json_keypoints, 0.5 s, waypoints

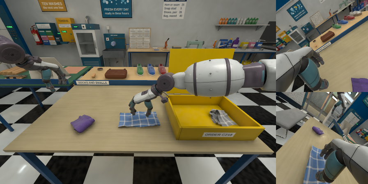R 717 -17 85, 6 3 -100, 25 97 4, 60, tips 21 18 153, 34 98 155, 9 98 155. L 780 463 238, 5 0 -100, -100 1 -5, 60, tips 21 -18 153, 34 -98 155, 9 -98 155. Base. Head 0 32. Camera 246 0 520, 85 0 -52, 0 -100 0
{"right": {"points": [710.4, -20.2, 204.7, 707.1, -55.4, 83.4, 727.3, 21.4, 86.6], "thumb": [21.2, 18.1, 153.4], "index": [33.7, 98.0, 154.7], "middle": [8.6, 98.0, 154.8]}, "left": {"points": [773.9, 463.3, 358.0, 740.7, 463.9, 236.0, 820.2, 462.8, 240.3], "thumb": [21.3, -18.1, 153.4], "index": [34.0, -98.3, 154.9], "middle": [9.1, -98.0, 154.6]}, "base": [0.0, 0.0, 0.000], "head": [-0.001, 0.550]}

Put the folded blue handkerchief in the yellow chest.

{"right": {"points": [725.3, -2.9, 199.8, 726.9, -43.9, 80.2, 726.4, 35.9, 79.4], "thumb": [21.3, 17.6, 153.5], "index": [33.7, 98.2, 154.7], "middle": [8.6, 98.1, 154.7]}, "left": {"points": [799.0, 518.6, 373.4, 759.2, 519.3, 253.3, 839.1, 519.0, 253.4], "thumb": [21.4, -17.8, 153.4], "index": [33.9, -98.5, 154.9], "middle": [9.1, -98.4, 154.5]}, "base": [0.1, 0.0, 0.000], "head": [-0.003, 0.550]}
